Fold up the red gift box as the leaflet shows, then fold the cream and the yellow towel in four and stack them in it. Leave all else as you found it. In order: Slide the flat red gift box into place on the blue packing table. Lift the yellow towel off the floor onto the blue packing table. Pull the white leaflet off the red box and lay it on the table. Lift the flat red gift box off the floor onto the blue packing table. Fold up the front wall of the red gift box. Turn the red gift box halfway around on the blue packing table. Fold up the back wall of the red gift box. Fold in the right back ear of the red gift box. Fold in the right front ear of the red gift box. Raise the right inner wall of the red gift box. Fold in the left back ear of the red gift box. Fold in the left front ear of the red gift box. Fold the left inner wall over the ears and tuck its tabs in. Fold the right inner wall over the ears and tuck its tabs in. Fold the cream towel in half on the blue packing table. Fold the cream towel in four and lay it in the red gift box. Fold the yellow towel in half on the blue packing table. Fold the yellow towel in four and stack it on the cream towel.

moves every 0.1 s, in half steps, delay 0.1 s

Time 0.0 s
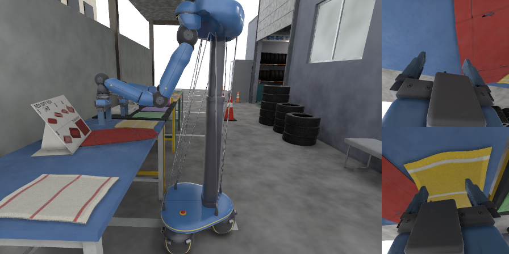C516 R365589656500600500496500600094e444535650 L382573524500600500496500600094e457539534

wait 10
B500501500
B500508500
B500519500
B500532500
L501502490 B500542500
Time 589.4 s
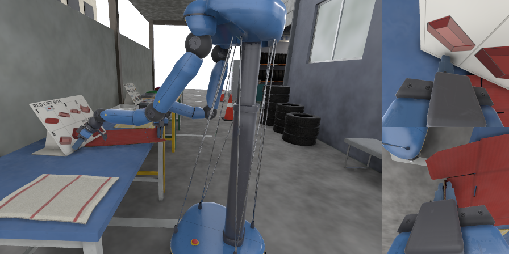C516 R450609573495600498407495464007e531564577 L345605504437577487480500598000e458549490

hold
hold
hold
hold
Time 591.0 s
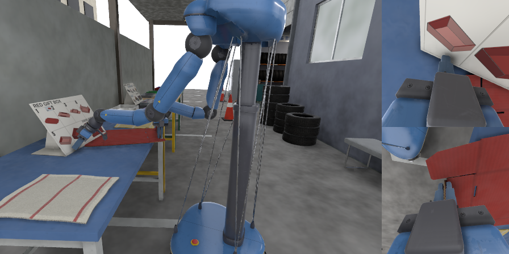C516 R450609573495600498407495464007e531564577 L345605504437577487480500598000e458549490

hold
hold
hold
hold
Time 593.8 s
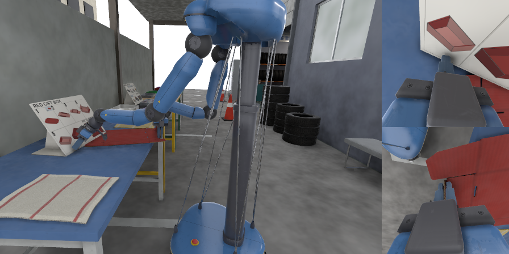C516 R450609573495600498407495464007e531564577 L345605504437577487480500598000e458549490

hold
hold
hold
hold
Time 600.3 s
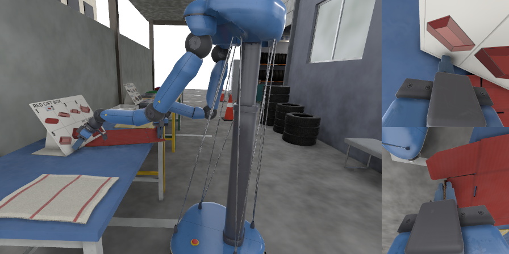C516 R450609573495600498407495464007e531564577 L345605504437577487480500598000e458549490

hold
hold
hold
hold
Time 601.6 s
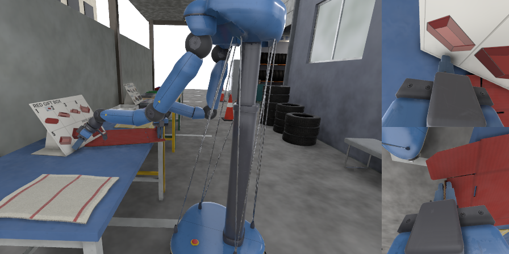C516 R450609573495600498407495464007e531564577 L345605504437577487480500598000e458549490

hold
hold
hold
hold
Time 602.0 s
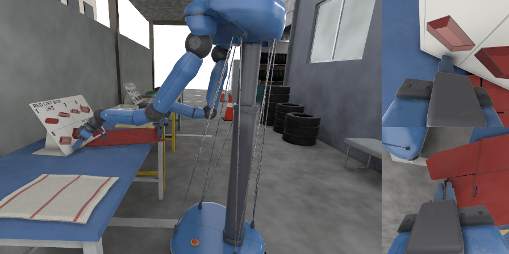C516 R450609573495600498407495464007e531564577 L345605504437577487480500598000e458549490

hold
hold
hold
hold
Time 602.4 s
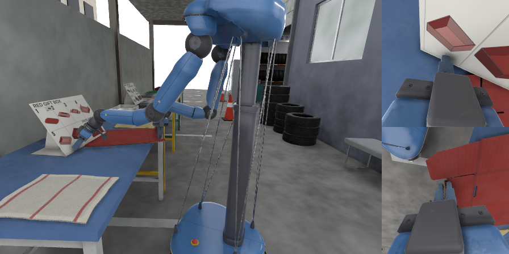C516 R450609573495600498407495464007e531564577 L345605504437577487480500598000e458549490

hold
hold
hold
hold
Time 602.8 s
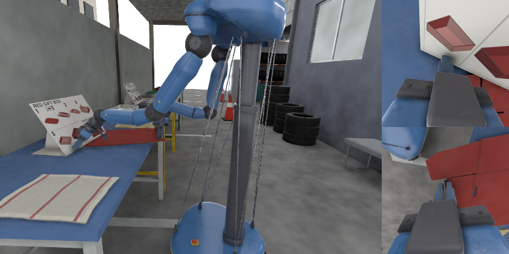C516 R450609573495600498407495464007e531564577 L345605504437577487480500598000e458549490

hold
hold
hold
hold
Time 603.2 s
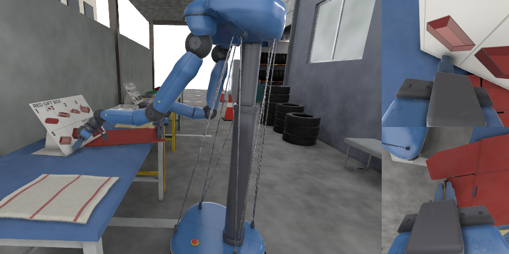C516 R450609573495600498407495464007e531564577 L345605504437577487480500598000e458549490

hold
hold
hold
hold
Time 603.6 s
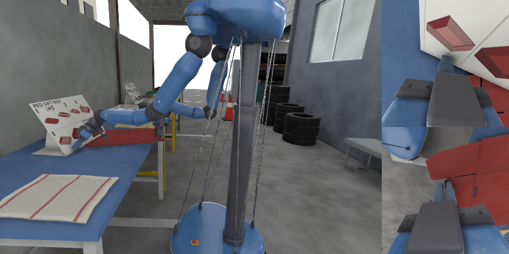C516 R450609573495600498407495464007e531564577 L345605504437577487480500598000e458549490

hold
hold
hold
hold
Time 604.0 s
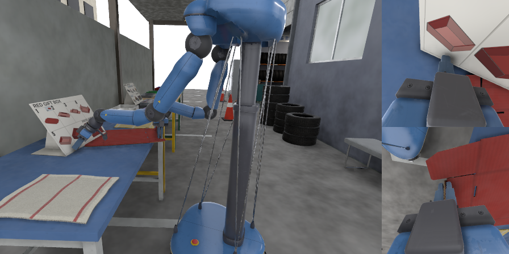C516 R450609573495600498407495464007e531564577 L345605504437577487480500598000e458549490

hold
hold
hold
hold
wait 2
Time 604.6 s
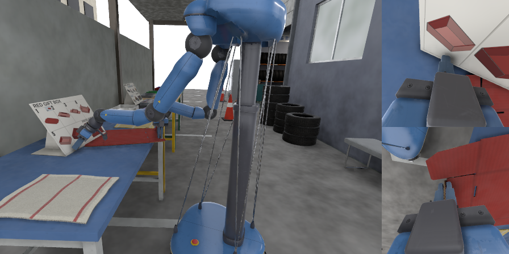C516 R450609573495600498407495464007e531564577 L345605504437577487480500598000e458549490

hold
hold
hold
hold
hold
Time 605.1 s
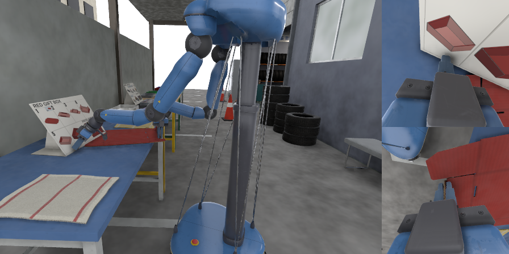C516 R450609573495600498407495464007e531564577 L345605504437577487480500598000e458549490

hold
hold
hold
hold
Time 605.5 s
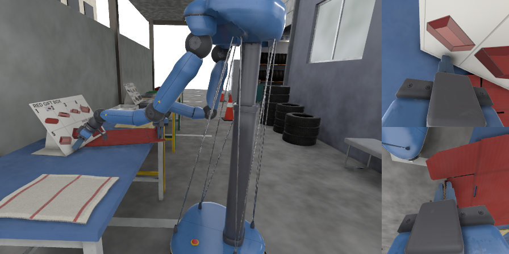C516 R450609573495600498407495464007e531564577 L345605504437577487480500598000e458549490

hold
hold
hold
hold
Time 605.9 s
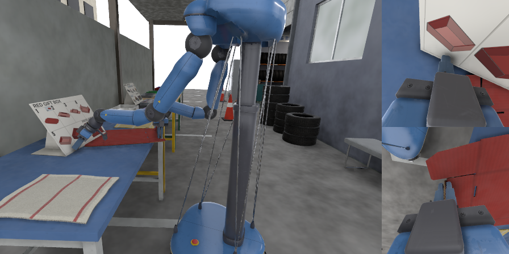C516 R450609573495600498407495464007e531564577 L345605504437577487480500598000e458549490

hold
hold
hold
hold
hold
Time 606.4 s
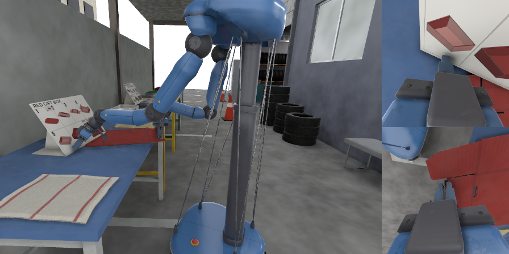C516 R450609573495600498407495464007e531564577 L345605504437577487480500598000e458549490

hold
hold
hold
hold
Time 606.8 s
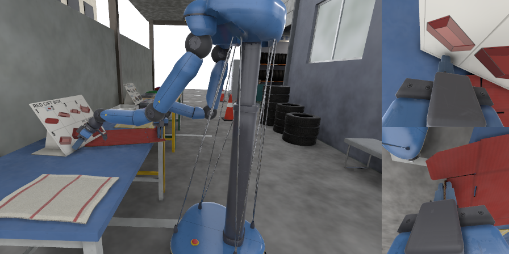C516 R450609573495600498407495464007e531564577 L345605504437577487480500598000e458549490

hold
hold
hold
hold
hold
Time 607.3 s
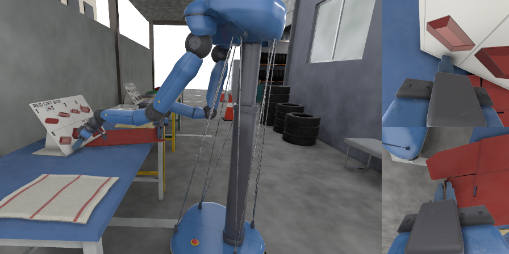C516 R450609573495600498407495464007e531564577 L345605504437577487480500598000e458549490

hold
hold
hold
hold
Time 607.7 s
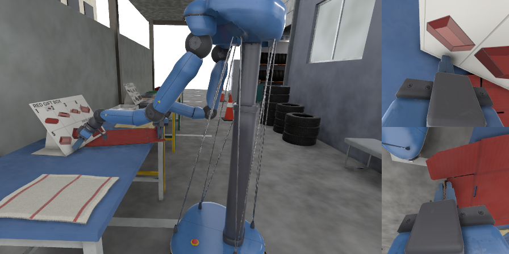C516 R450609573495600498407495464007e531564577 L345605504437577487480500598000e458549490

hold
hold
hold
hold
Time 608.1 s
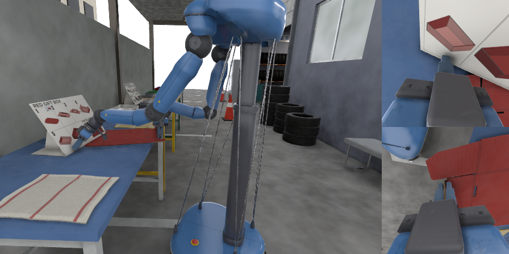C516 R450609573495600498407495464007e531564577 L345605504437577487480500598000e458549490

hold
hold
hold
hold
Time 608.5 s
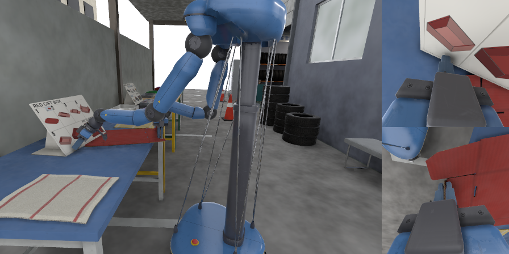C516 R450609573495600498407495464007e531564577 L345605504437577487480500598000e458549490

hold
hold
hold
hold
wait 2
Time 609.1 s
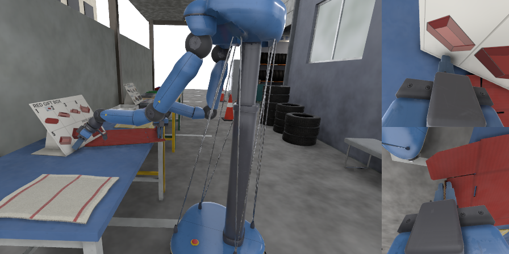C516 R450609573495600498407495464007e531564577 L345605504437577487480500598000e458549490

hold
hold
hold
hold
